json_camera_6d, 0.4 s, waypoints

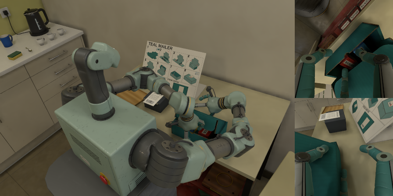R 279 50 1266, -58 15 80, 82 7 57, 89, tips 0 -53 147, 46 27 146, -45 26 146. L 208 159 1111, 25 55 80, -62 -54 57, 66, tips 0 41 147, 36 -21 147, -37 -17 147. Base. Camera 951, -11 -77 -63
{"right": {"position": [0.279, 0.050, 1.266], "rotation": [-0.029, -0.986, 0.163, 0.815, 0.071, 0.574], "gripper": 0.089, "thumb": [0.000, -0.053, 0.147], "index": [0.046, 0.027, 0.146], "middle": [-0.045, 0.026, 0.146]}, "left": {"position": [0.208, 0.159, 1.111], "rotation": [-0.744, 0.637, -0.201, -0.618, -0.543, 0.568], "gripper": 0.066, "thumb": [0.000, 0.041, 0.147], "index": [0.036, -0.021, 0.147], "middle": [-0.037, -0.017, 0.147]}, "base": [0.000, 0.000, 0.000]}

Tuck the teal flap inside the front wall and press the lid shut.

{"right": {"position": [0.277, 0.052, 1.264], "rotation": [-0.038, -0.988, 0.150, 0.816, 0.056, 0.576], "gripper": 0.090, "thumb": [0.000, -0.053, 0.146], "index": [0.046, 0.027, 0.146], "middle": [-0.047, 0.026, 0.146]}, "left": {"position": [0.205, 0.155, 1.113], "rotation": [-0.886, 0.390, -0.251, -0.453, -0.846, 0.281], "gripper": 0.068, "thumb": [0.000, 0.042, 0.147], "index": [0.036, -0.020, 0.147], "middle": [-0.039, -0.019, 0.147]}, "base": [0.000, 0.000, 0.000]}
